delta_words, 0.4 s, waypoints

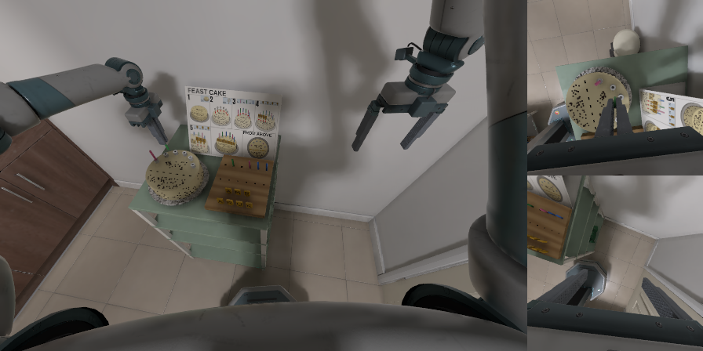R 322 378 381, 0 100 -1, 100 0 6, 128. L -394 533 559, 0 100 0, 16 0 99, 6. Base. Camera 711, 0 81 59, 100 0 0

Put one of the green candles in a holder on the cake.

R right 1 tipaway 0 L left 22 down 15 tipaway 0 close 6 B500500500
